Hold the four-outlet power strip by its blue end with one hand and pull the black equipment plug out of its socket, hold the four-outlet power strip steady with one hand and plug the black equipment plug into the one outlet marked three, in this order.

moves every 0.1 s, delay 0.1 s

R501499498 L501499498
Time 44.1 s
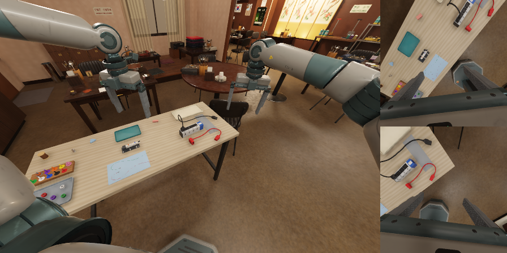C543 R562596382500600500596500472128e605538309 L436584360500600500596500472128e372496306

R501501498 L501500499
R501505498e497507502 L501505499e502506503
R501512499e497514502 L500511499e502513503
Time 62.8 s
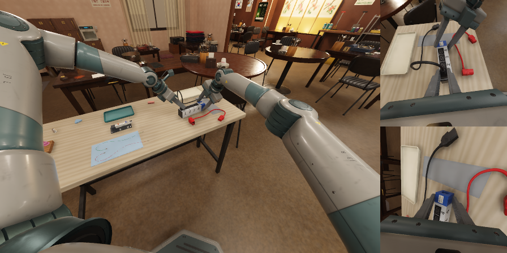C543 R514616427465585539548552429055e570560323 L486606408553577537557500418021e393515337

L500494501498500504500
R504531496 L499495500506500493500
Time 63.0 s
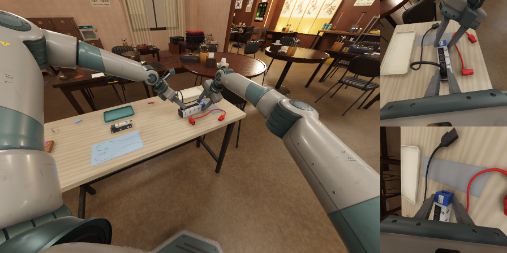C543 R514616427465585538548552429055e571561323 L486605409548581533557500418021e394515337

R503531496498500496500 L498496500503500496500
L500496501495500507500
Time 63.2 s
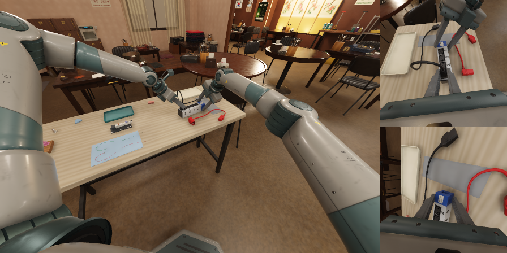C543 R514616427465585539548552429055e570560323 L486605409553577537557500418021e392515337

R503531496497499497500 L500494501498500504500
L499494499506500492500
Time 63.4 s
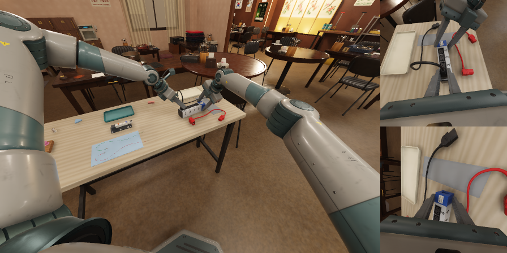C543 R514616427466585539548552429055e571560323 L486605409548581533557500418021e394515337

R503531496 L498495500503500496500
L500496501495500508500
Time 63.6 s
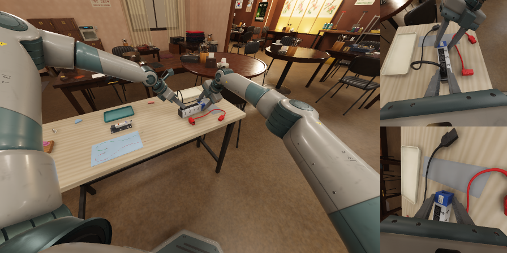C543 R514616427466585539548552429055e570560323 L486605409553576537557500418021e392515337

R503531496497499497500 L501495501498500505500
L499495499506500492500
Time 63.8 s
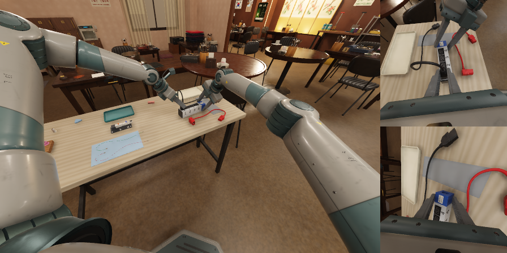C543 R514616427465585539548552429055e571561323 L486605409547582533557500418021e394515337

R503531496 L498496500503500495500
L500496501494500507500
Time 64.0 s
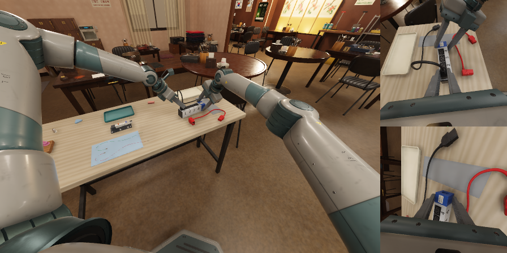C542 R514616427466585540548552429056e570560323 L485604409553576537557500418021e392514337

R504530496 L502498501497500504500
L503501500506500492500
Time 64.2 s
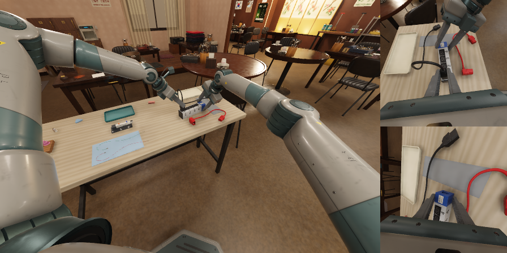C542 R514617427468586540549552430056e572561323 L486603409548581533557500418021e393514337

L499501500506500491500
R503530496496500498500 L499499500500501500500
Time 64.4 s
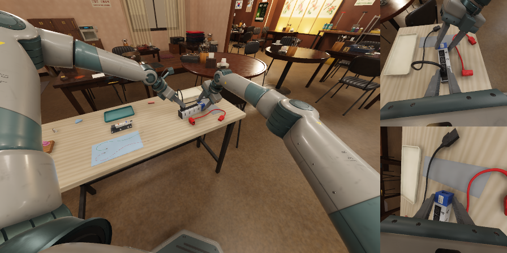C542 R513616427467586540549552430056e570560323 L485603409553576538557501418021e392514337

L502500501496501505500
R505530496 L504501501497500505500
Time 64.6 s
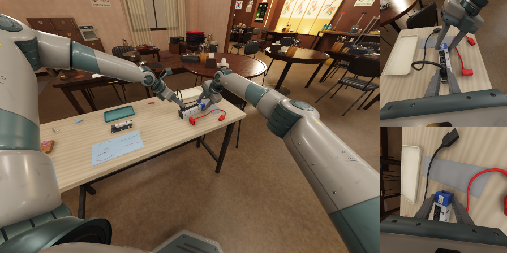C542 R514616427467586540550552430056e572561323 L486603409554576537557500418021e391515336

hold
hold
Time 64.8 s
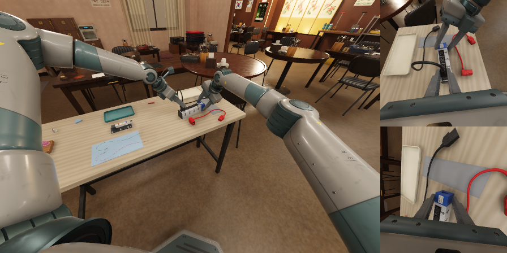C542 R514616427467586540550552430056e571560323 L486603409551579535557500417021e392515337

hold
hold
hold
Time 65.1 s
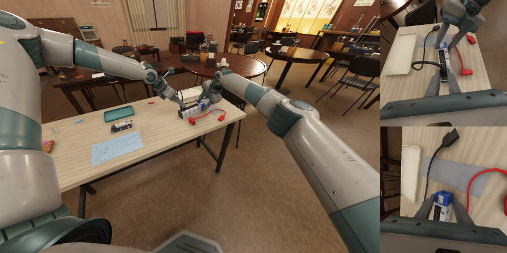C542 R514616427467586540550552430056e571560323 L486603409550579535557501418021e393514337

hold
L502502502
L502503503
hold
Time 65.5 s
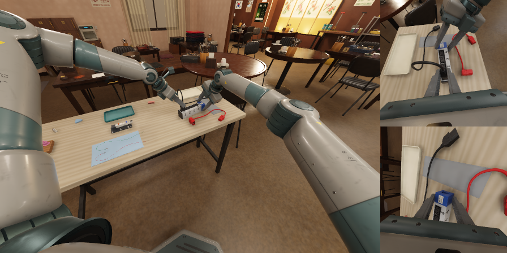C542 R514616427467586540550552430056e571560323 L486603409550579535557501418021e393514337

hold
hold
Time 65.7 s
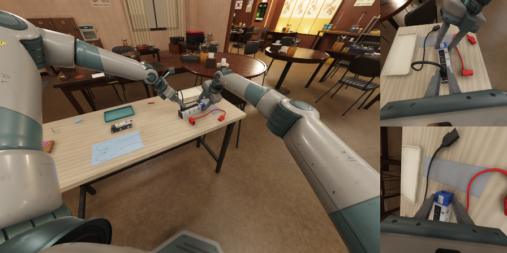C542 R514616427467586540550552430056e571560323 L486603409550579535557501418021e393515337

R504528496 L502495501
R504526496 L504491503
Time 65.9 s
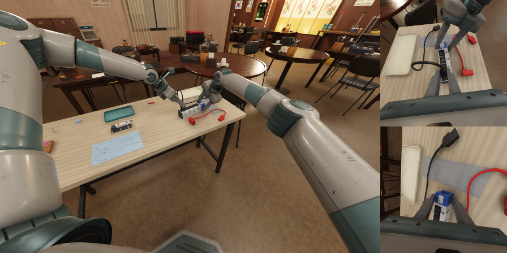C542 R514616427467586540550552430056e571560323 L486603409550579535557501418021e393515337

R504524496 L513489509500500499500
R505523496 L522492515501500498500
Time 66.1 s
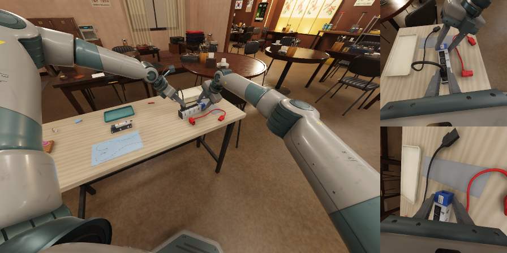C542 R514616427467586540550552430056e571560323 L487602409550579535557501418021e393514337

R505522496 L528495519501500498500
L529498519501499497500
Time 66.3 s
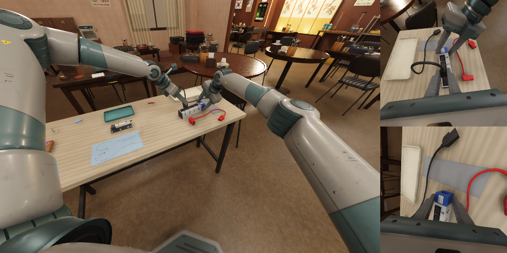C543 R514616427467586540550552430056e571560323 L491600412551578535557500418021e395514338

L524502516501499498500
L518506512
